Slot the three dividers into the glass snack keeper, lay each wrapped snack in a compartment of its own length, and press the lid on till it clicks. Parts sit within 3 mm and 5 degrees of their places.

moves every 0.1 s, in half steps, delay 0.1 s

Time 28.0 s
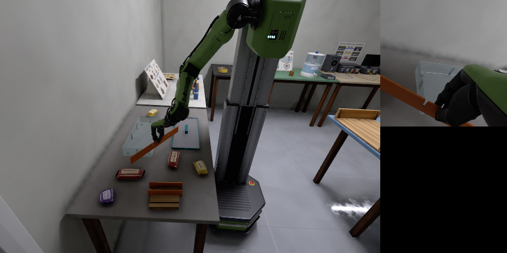C532 R465640445490599493420496560000t515538625i524552626m506553626r490541559e504565497

B500500451
B500500467
B500500486
R501498498
hold
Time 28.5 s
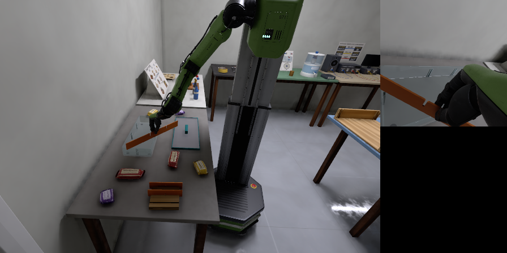C532 R459640462489599494428496570000t515538625i524552626m506553626r490541559e505565511

hold
hold
hold
R487498519501488503500
R470496536503472503500
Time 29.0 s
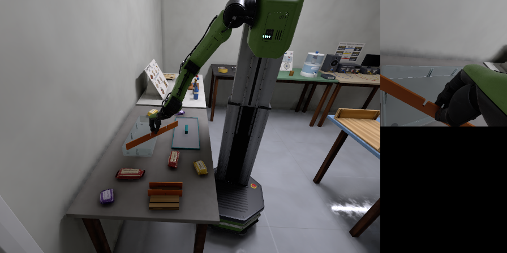C532 R459640461489599494428496569000t515538625i524552626m506553626r490541559e505565511

R454498556505458504500
R446498568503448503500t502507498
R441496576503442503500
R439490574503442499500
R445492563502448494500
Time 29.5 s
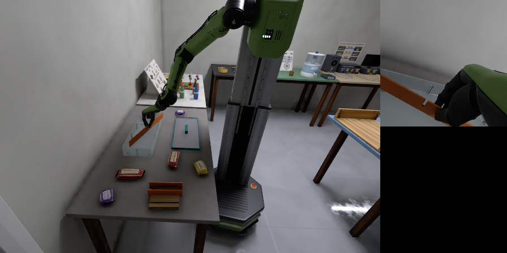C532 R446639478489599493406492532000t516538625i524553626m506553626r490541559e496550526

R455498548499454491500
R473514527497468490500
R490524509496484492500
R500520500
hold
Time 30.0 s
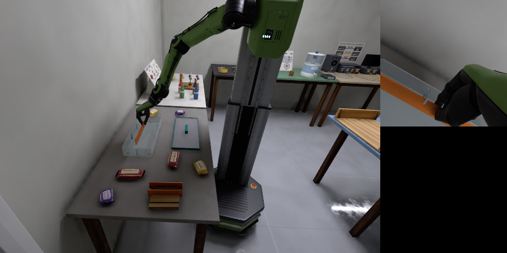C532 R438642486498599490400498503000t516538625i524553626m506553626r490541559e490538531

R501500498500500500500
hold
hold
R499508497
R498516495500498500500
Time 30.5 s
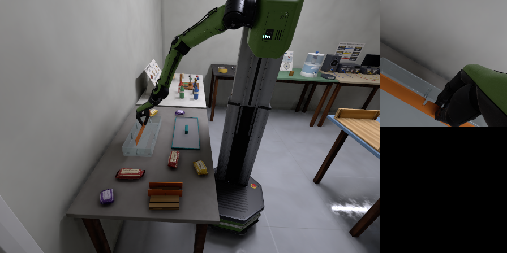C532 R438643486498599489400498503000t516538625i524553626m506553626r490541559e490539531

R497516497
R498510499
R499506502
R501502504
R501500509500500500500
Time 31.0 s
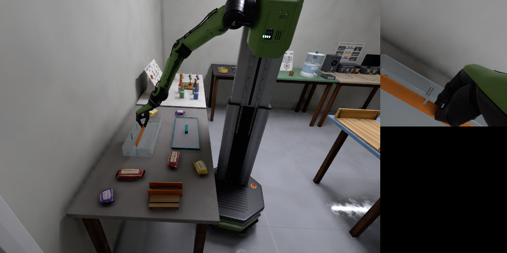C532 R438646486499599489400499502000t516538625i524553626m506553626r490541559e493543530

hold
R499500502
R499500496
hold
hold
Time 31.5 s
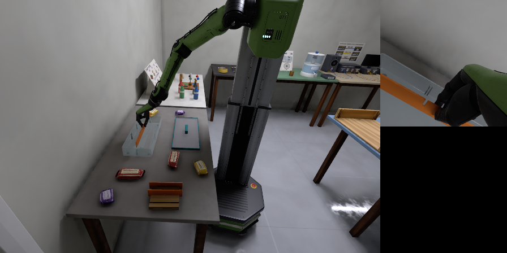C532 R438646486499599489400499502000t516538625i524553626m506553626r490541559e493543530

hold
R502502501
R502506501
R503508499
R503510499498500499500
R502510501
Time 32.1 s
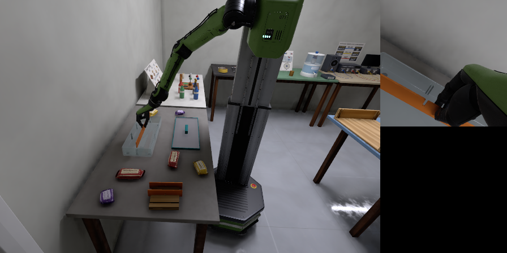C532 R438647486499599490400499502000t516538625i524553626m506553626r490541559e493544530

R500512500500500500500
hold
hold
hold
R500508500t501511496i498495498m499495497r500501499
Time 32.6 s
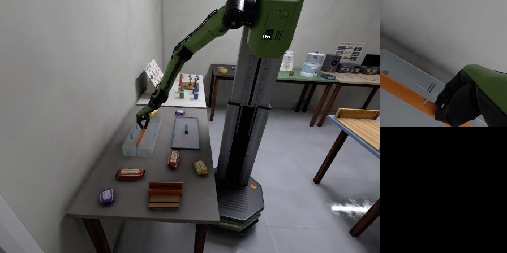C532 R438650486500599489400500502000t516538625i524553626m506553626r490541559e495547529

R499518502502500501500t501513496i498494498m499494497r500501498
R500528500503500499500i498493498m499493497r500501498
R500532500r500501498
R500532500i498493497
R499528502
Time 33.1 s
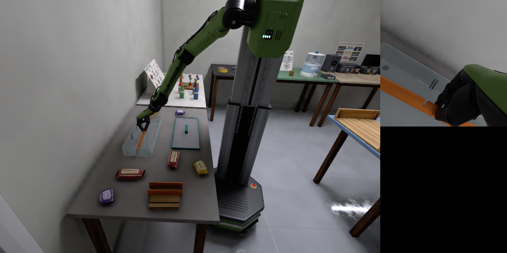C532 R438655486500600490400500502000t516539625i524552626m506552625r490543557e498552526

R500518500
R500506500500500500500
hold
hold
hold
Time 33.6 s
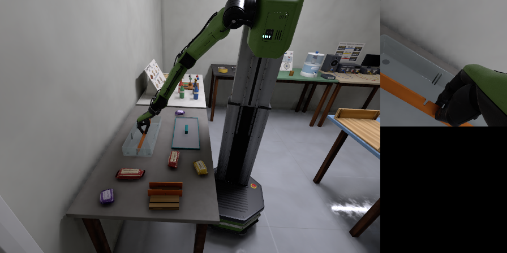C532 R438659486501600491400501502000t515539625i523552626m506552626r490543556e500556523

hold
Rt501507498i500497499m500497499
Rt500501500i500500501m500499500
Rt500498500i500502500m500501500
Rt500497500i500503500m500503500
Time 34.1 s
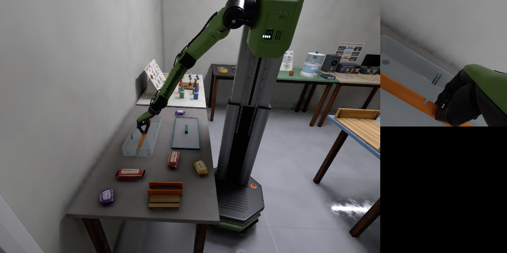C532 R438659486501600490400501502000t515538625i524553626m506553626r490543556e499556523

Rt500497500i500505500m500504500
Rt500493500i500509500m500508500r500499502
Rt500495499m500507499r500499505
Ri500504499r500499505
Rr500499505
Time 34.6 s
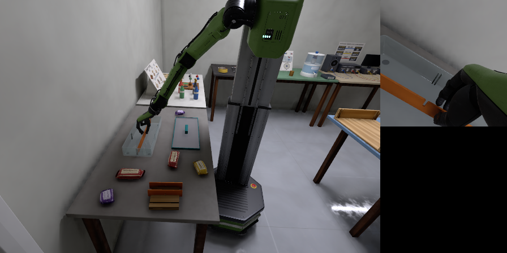C532 R438659486501600491400501502014t515532625i523561626m506560626r490542559e499556523

Rr500499505
Rr500499504
hold
hold
R500474500499500502500t500502500m501499500
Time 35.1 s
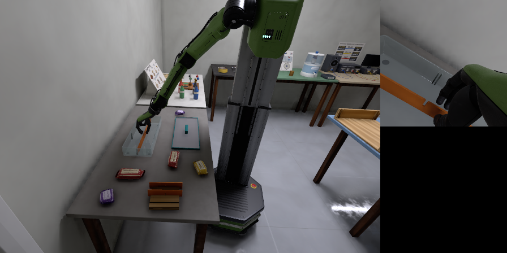C532 R438659486501600491400501502016t515531624i523562625m506562625r490541566e499556523

R500448500497498501500t500506498i500498499m500497499r500500499
R501442498488488498500t500501500i500499500m500499500r500499500
R505454491478478490500t500504499i500498500m500498499r500500499
R515466465466470483500t500507499i499497500m500497499r500500497
R525478437456468480500t500497501i500501501m500501501r500500501
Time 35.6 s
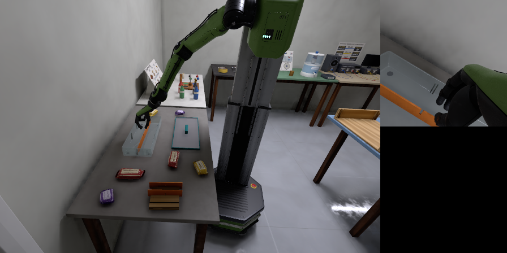C532 R438648485504598483400503494012t515534623i524561625m506561625r490540565e493544530

R536482413450470480500t500496501m500502501
R543482399449472484500i501502500
R548482390448474490500
R553484387451474495500
R558486387458476504500
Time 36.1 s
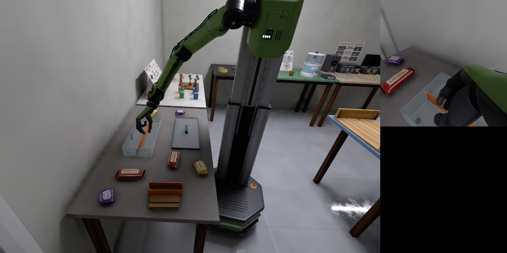C532 R449642461527581447407508464014t515533624i524561625m506561625r490540566e494548526

R560488388464476512500
R562490386469478521500
R565494385473480527500
R567498386483482536500
R565502385491484543500
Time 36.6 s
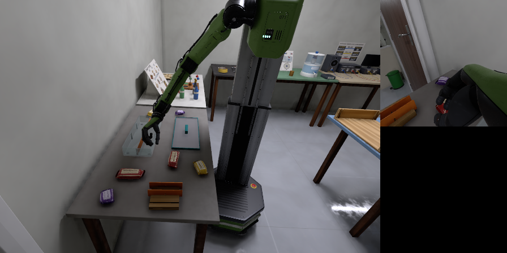C532 R465639431531565431418482446014t515533624i524561625m506561625r490540566e504563515

R562506388501486549500
R558510393511488553500
R552512402519488554500
R545512410524488551500
R541512417530488551500
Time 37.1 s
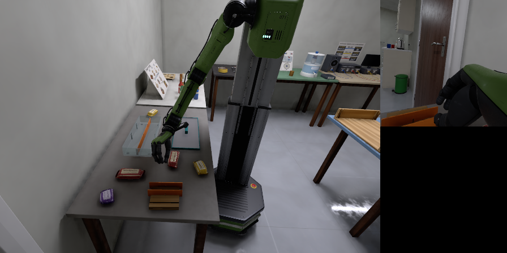C532 R478641404512575435438454436014t515533624i524561625m506561625r490540566e515574500

R536512424537486550500
R533512433543482547500
R530510441546480544500
R527510450548478538500
R521510459549476535500
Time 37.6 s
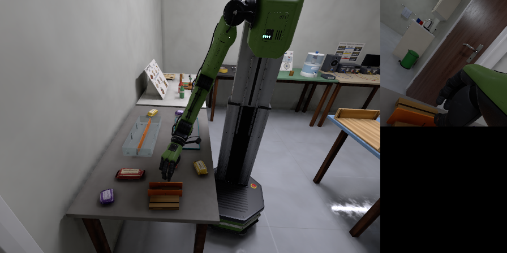C532 R487646384479591465472460413014t515532624i524561625m506561625r490540566e524578483

R516512472550474531500
R511512481548472526500
R508518490536478517500
R503522497523488508500
R502518501510496502500
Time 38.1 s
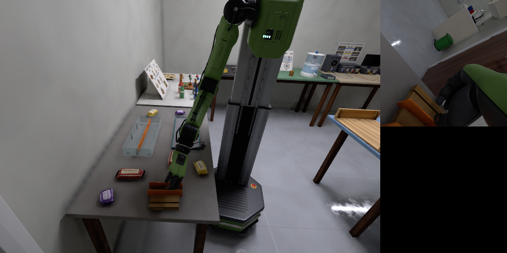C532 R490649377460592496500495400014t515532624i524561625m506561625r490540566e528577468

hold
hold
hold
R503516499500498500500
R503532499
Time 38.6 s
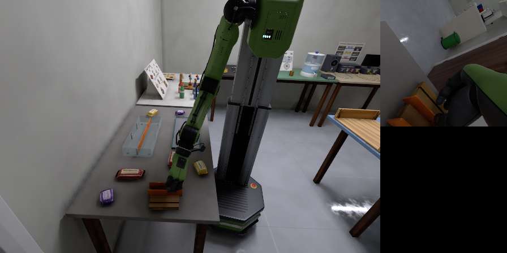C532 R490651378459591499502500400014t515532624i524561625m506561625r490540566e528576465

R501538498
R500532500
R500518500
hold
R500500500
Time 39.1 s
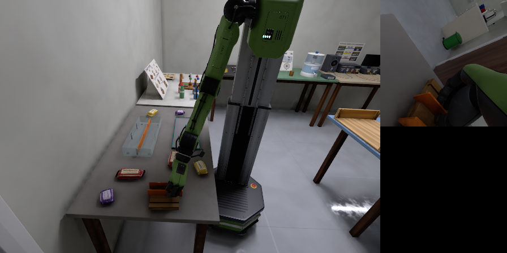C532 R490659377460591499503500400014t515532624i524561625m506561625r490540566e528574460

hold
Rt500503500i500497500m500496500
Rt500504500i500496500m500495500
Ri500496500m500495500
R502500501t500504500i500496500m500495500
Ri500496500m500495500
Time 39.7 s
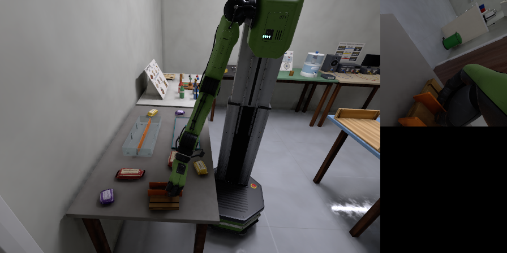C532 R490659377460591499503500400007t515536624i524558625m506557625r490540566e528574459

Rt500503500i500496500m500495500
Ri500495500m500498500
Ri499500500m500499499
Rt500505498i499499499m500498498r500500498
Ri499500499r500500497
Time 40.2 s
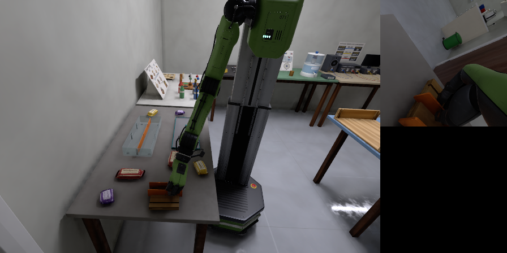C532 R490659378460591499503500400001t515537625i524553626m506553626r490540566e528574460

Rt500506498i500498499m500496499
Rt500505499r500500497
Rr500500497
hold
hold
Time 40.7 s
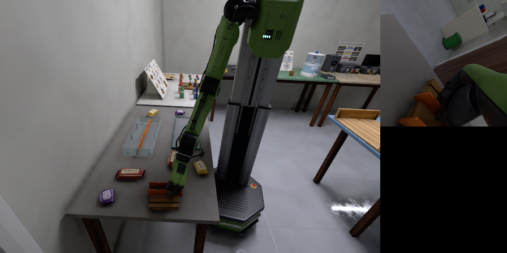C532 R490659378460591499503500400000t515538624i524554625m507553626r490540561e528574460

R500484500r500501499
R500466500
R500448500
R496442505499502502500
R482446532492504504500
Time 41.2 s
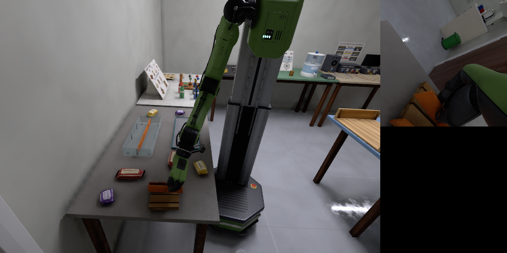C532 R490651378459591499502500400000t515538624i524554625m507553626r490541560e529576464

R467458562486508503500
R454474592485508505500
R447484606489506507500
R446494614496504505500
R446496614501504504500
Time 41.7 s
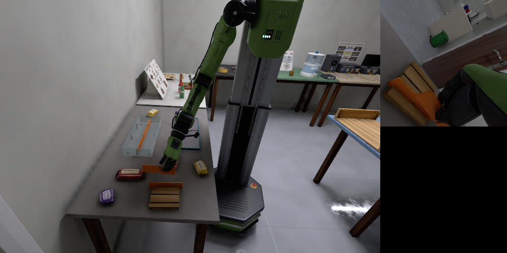C532 R480643398455589493497490401000t515538624i524554625m507552626r490541560e522577488

R447498613501502504500
R449496605501500503500
R461496586504500501500
R471498562504500501500
R485500531
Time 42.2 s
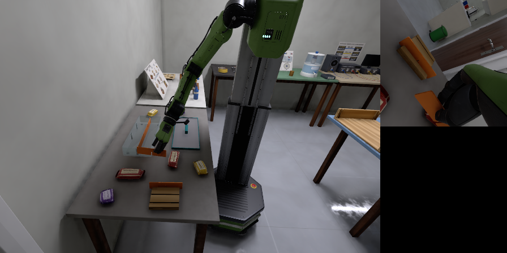C532 R468642424453588495496492400000t515538624i524554625m507552626r490541560e509568512

R495500509
hold
hold
B500500496
B500500485
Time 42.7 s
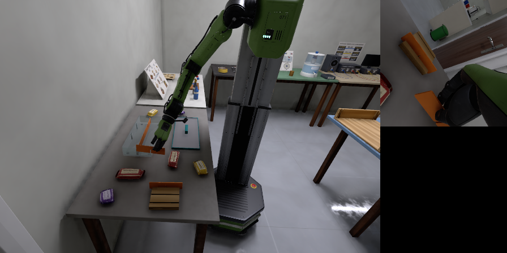C532 R467642427453588495496492400000t515538624i524554625m507552626r490541560e507565515

B500500476
R499500502 B500500478
hold
Rt501505498i500499500m499496498
R501498496
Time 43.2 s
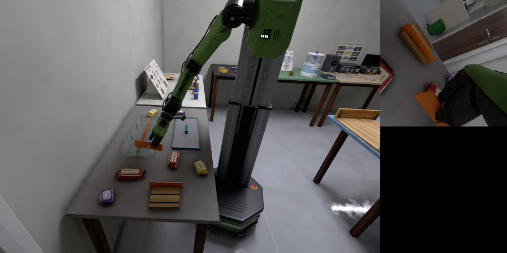C532 R463642435453588498491492401000t515538624i524554625m507552626r490541560e508565520

hold
hold
hold
R489496524502496501500
R477492551501494503500
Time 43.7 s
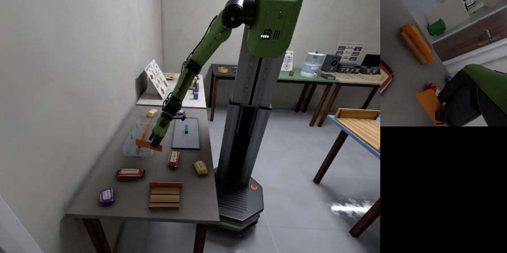C532 R463642434453588498491493401000t516538624i524554625m506552626r490541560e508565520

R466494583504492501500
R457498601505490498500
R453498613508490496500
R451494612510490495500
R454490609515488495500
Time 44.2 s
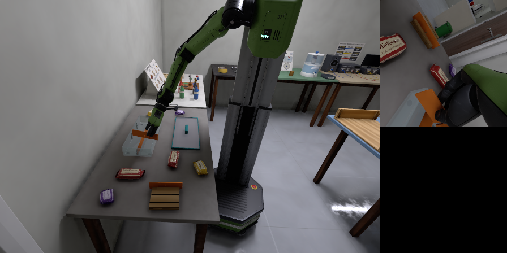C532 R453640458454589498499498400000t516538624i524554625m506552626r490541560e498550531

R459492602513488494500
R472510573505494498500
R486528540496500501500
R499524515
hold
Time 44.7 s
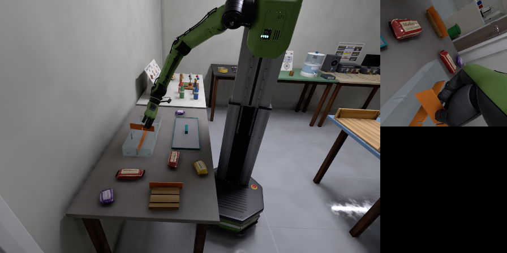C532 R445643477457590499505501400000t516538624i524554625m506552625r490541560e492540535

hold
hold
R498500516499498497500
R496500528498496495500
R498500525
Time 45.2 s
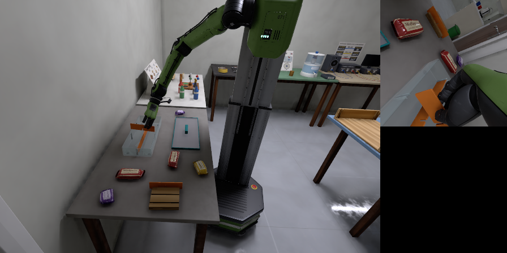C532 R445643479458591498506501400000t516538624i524554625m506552625r490541560e493541535

hold
hold
hold
B500500504
Rt499505499i499497499 B500500514
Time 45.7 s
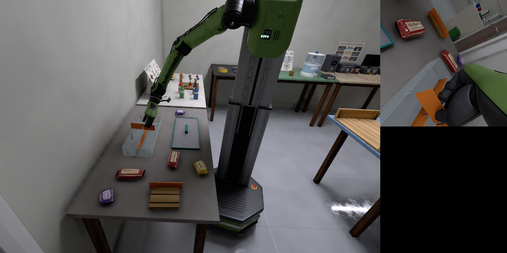C532 R445643481459591497507500400000t516538624i524554625m506552625r490541560e493540536

B500500523
B500500521
hold
hold
hold
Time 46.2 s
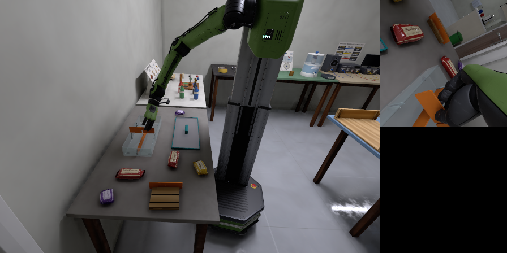C532 R446643473459591495512501401000t515538624i524554625m506552626r490541560e491540530

R497498520499498497500 B500500500
R495498532499496496500
R496498524
R499500508
R501500503
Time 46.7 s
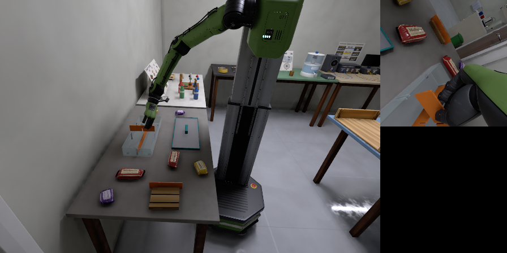C532 R445643478461592494514500401000t515538624i524554625m506552626r490541560e491539531

hold
R500500500
R498508499497504501500
R496516499496506501500
R499516502496506501500
R502512501497502501500
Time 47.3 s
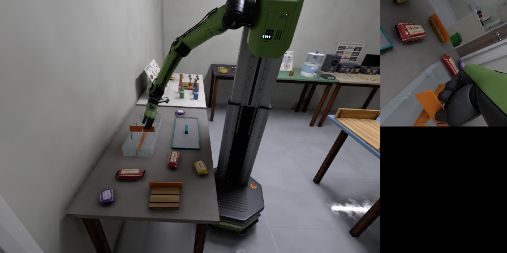C532 R445645478460592494512498401000t515538624i524554625m506552626r490541560e492542531

R504508501
R504504499
R507500498
R508500496503500499500
R503500499502500501500
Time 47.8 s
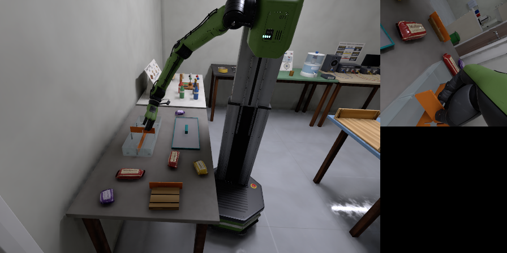C532 R446647478460591493511497401000t515538624i524554625m506552626r490541560e494544531

R497500501500500500500
hold
hold
hold
R500502500499500502500
R500506500
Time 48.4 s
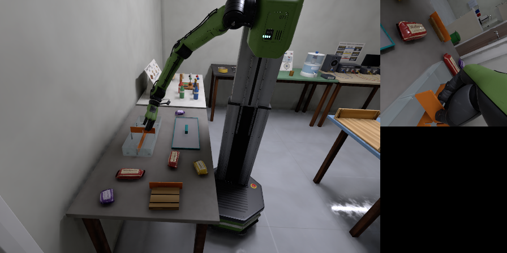C532 R446647478460591493511498401000t515538624i524554625m506552626r490541560e494544531

R500508500497502501500
R500510500496502501500
R501512503495500502500
R502512501
R502508501
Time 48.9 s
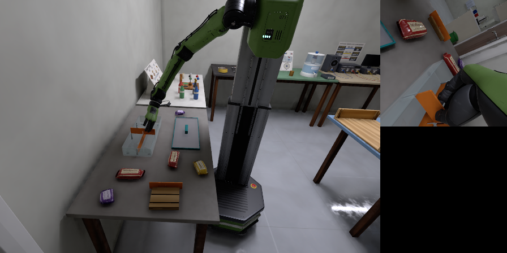C532 R446649478459591491510495401000t515538624i524554625m506552626r490541560e496547530

hold
R500500500
R500500500500500500500
Rm500498499
R500510500e500510500
R500526500e500526500
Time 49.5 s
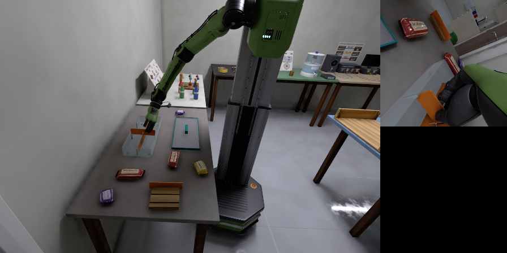C532 R446650478458590491510494401000t515538624i524554625m506552626r490541560e497548529

R500540500e500540500
R498542499e500542500
R500532500e500532500
R500516500e500516500
hold
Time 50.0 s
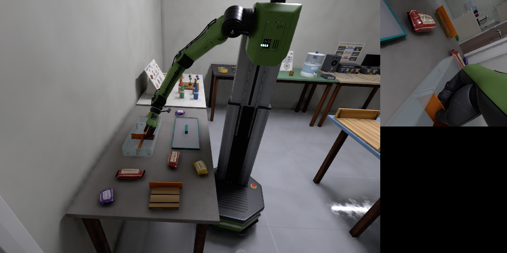C532 R446659478458590491510494401000t515538624i524554625m506552626r490541560e497557529

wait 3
Rt500503499i500499500m500498499
Rt500501500i500499500m500499500
Rt500499500i500501500m500501500
Rt500497500i500503500m500503500
Rt500496500i500504500m500504500
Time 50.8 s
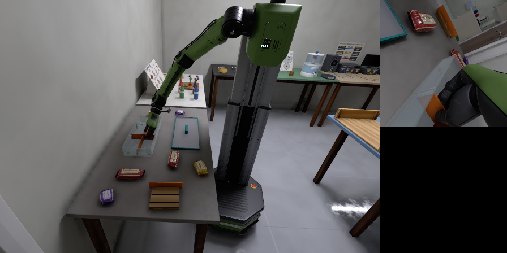C532 R446659478458590491510495401001t515538625i524554626m506553626r490541560e497558529

Rt500493500i500507500m500509500r500500501
Rt500495500r500499503
Rr500499504
Rr500499504
Rr500500503
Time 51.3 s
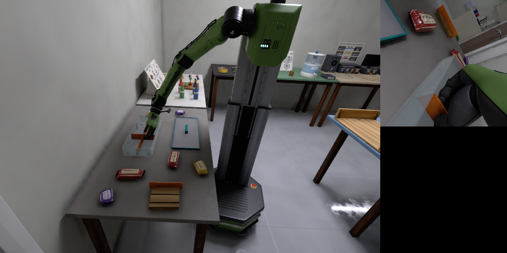C532 R446659478458590491510495401016t515531624i524562626m506562626r490540563e497558529

Rm500500499
hold
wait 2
R498470499505496493500t500501500i500499500m500499500
R498442499508490490500
R501438492510476495500
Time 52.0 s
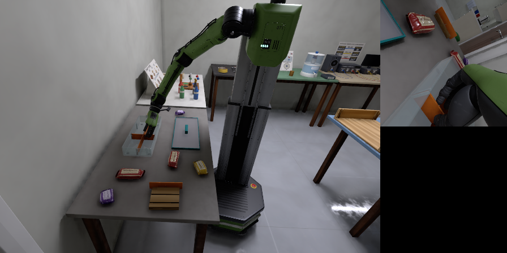C532 R445655478460591492512496401016t515531624i524562626m506562625r490540566e495555530

R505452481506464506500t500501500
R512468449496456522500
R520480416487454531500
R529488396481464536500
R533494384478474537500
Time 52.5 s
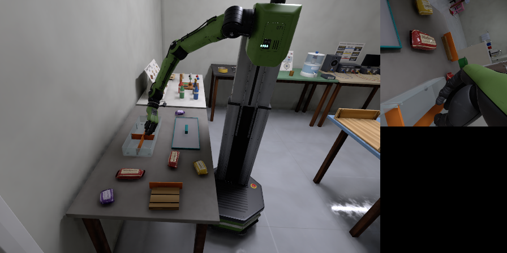C532 R447646468454586478541500409014t515532624i524561626m506561625r490540566e487545530

R541498381480484533500
R547500381482492527500
R555500384484500522500
R560502386488506515500
R566504388492512505500
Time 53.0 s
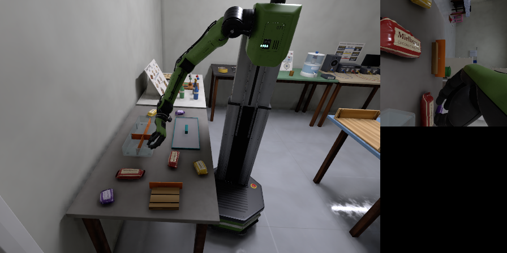C532 R459644433435564458553498415014t515532624i524561626m506561625r490540566e498563524

R569506391494518498500
R575506393498522487500
R577504394502526477500
R576504396505530468500
R573502399510534461500
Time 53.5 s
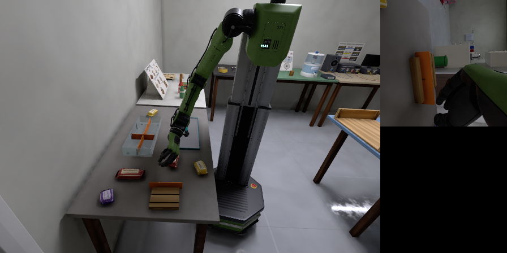C532 R478646404434569470534493406014t515532624i524561626m506561625r490540566e516582507

R563504414515536459500
R547508434517536459500
R526520463515528469500
R509526486511518483500
R502520501507508492500
